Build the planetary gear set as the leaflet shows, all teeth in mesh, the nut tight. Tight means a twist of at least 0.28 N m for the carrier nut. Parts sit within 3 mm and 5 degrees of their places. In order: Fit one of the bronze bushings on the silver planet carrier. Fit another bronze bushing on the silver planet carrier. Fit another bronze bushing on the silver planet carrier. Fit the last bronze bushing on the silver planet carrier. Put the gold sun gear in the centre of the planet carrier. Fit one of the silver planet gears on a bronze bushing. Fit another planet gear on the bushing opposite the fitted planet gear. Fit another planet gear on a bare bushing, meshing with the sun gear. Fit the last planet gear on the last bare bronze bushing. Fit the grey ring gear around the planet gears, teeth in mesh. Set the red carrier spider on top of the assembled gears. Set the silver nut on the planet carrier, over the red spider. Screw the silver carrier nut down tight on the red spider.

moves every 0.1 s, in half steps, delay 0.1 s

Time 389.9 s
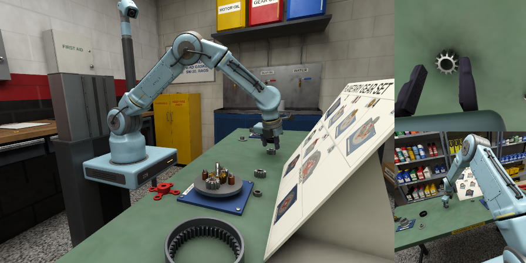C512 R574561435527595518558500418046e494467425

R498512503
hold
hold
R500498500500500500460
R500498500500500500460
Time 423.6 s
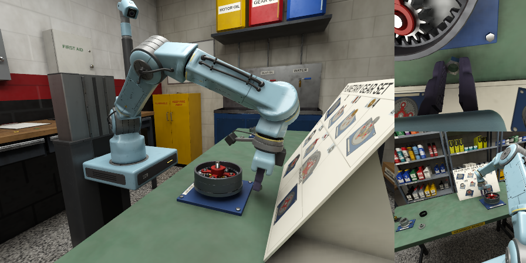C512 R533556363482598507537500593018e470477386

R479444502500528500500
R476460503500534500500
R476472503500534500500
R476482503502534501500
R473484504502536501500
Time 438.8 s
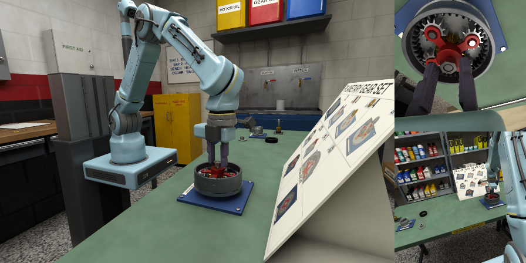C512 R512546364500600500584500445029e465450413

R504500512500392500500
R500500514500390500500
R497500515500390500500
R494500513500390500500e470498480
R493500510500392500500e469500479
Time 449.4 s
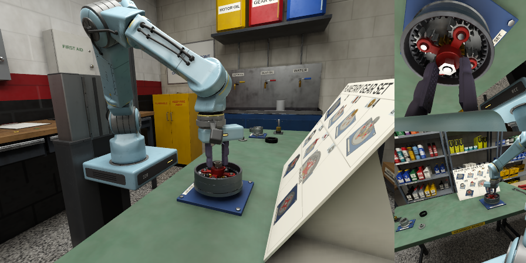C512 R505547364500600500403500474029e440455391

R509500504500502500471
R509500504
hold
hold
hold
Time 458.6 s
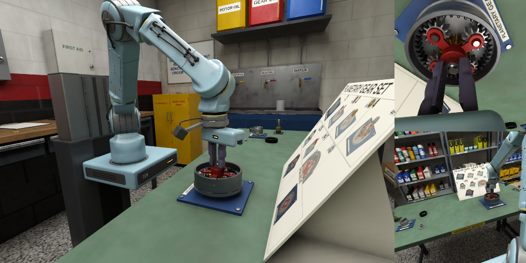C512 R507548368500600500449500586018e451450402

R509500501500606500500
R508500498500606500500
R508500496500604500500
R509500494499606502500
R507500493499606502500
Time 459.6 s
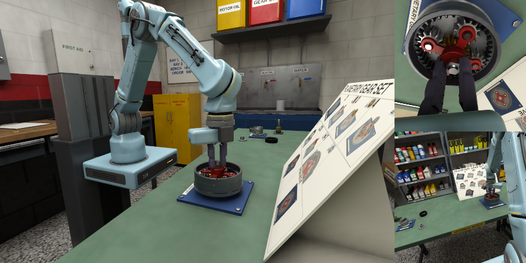C512 R511548366501600500600500508018e465449414

R496500488500606500500
R494500488499606502500
R492500490501606503500
R490500490502608501500
R490500493502606501500
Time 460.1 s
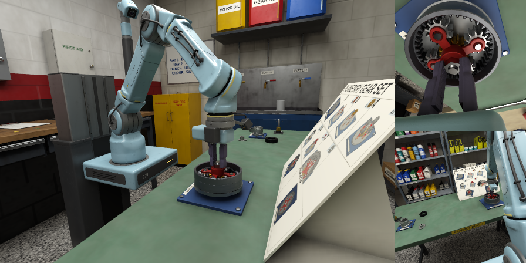C512 R510548364501600500559500419018e472450419

R488500497501606503500
R488498497501602503500e519504518
R488498499502590501500e516504516
R490498500502570501500e516504516
R492498502502554501500
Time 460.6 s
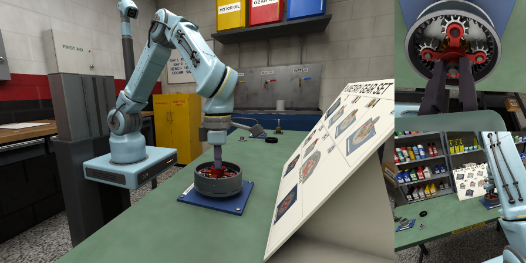C512 R508548363501600500471500404018e478452425

R493498500502538501500
R494498501500522500500
hold
hold
R496498499502504501510
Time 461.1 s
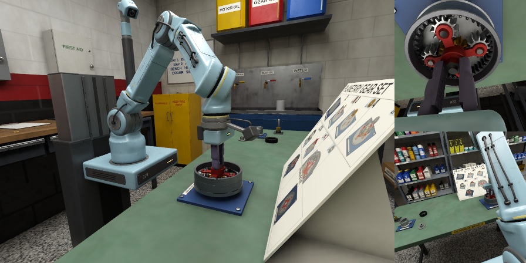C512 R508548364501600499450500413018e479452426

hold
hold
hold
hold
hold
R498492499
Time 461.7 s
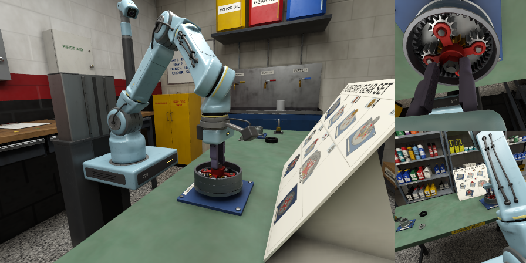C512 R507547363500600500449500414028e479452426

R498478496
R499456497498500499500
R501438498496500495500
R504422501491500484500
R506418499485500475500
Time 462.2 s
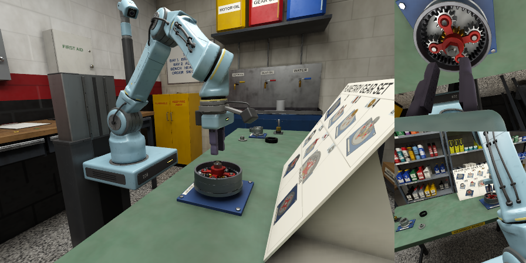C512 R508534363506600497449500414028e473446430

R504426501485500475500
R504436501488500479500
R504456498490500486500
R503472499494500491500
R503490499
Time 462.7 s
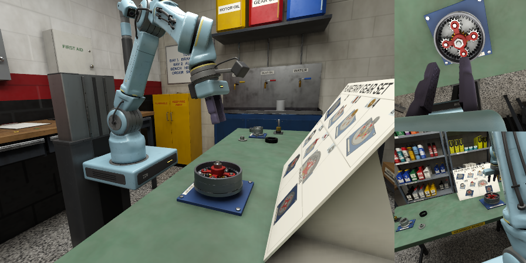C512 R509519363523596486449500414028e461438436

R500498500499500497500
hold
R500500500
hold
hold
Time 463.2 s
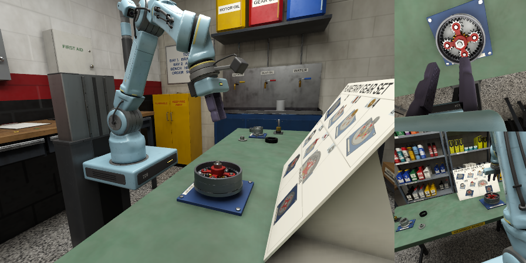C512 R509519363524596486449500414028e461438436

hold
hold
hold
hold
hold
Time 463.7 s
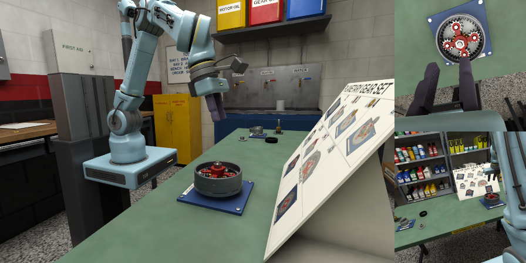C512 R509519363524596486449500414028e461438436

done
